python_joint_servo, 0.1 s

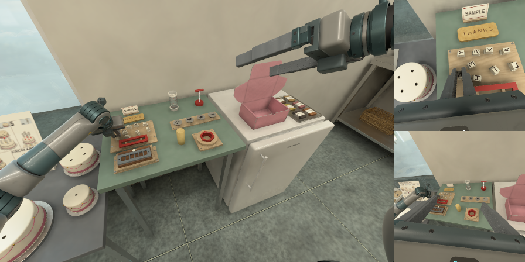R joints 76 61 -21 140 -92 88 66, 496 -239 432, 73 47 -50, 32 -88 -35, 128. L joints 57 35 -53 95 -143 88 55, 768 277 34, 52 11 -85, 20 -98 -1, 14. Torso joints 693. Base. Camera 137 -16 575, 73 -13 -67, -18 -98 0
right.servo_j([1.324, 1.063, -0.358, 2.452, -1.608, 1.535, 1.160])
right.gripper.move(0.128)
left.servo_j([0.989, 0.619, -0.930, 1.655, -2.504, 1.542, 0.953])
left.gripper.move(0.014)
torso.move(0.693)
base.move(0.000, 0.000, 0.000)

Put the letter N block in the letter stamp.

left.servo_j([1.006, 0.620, -0.924, 1.664, -2.491, 1.564, 0.951])
left.gripper.move(0.013)
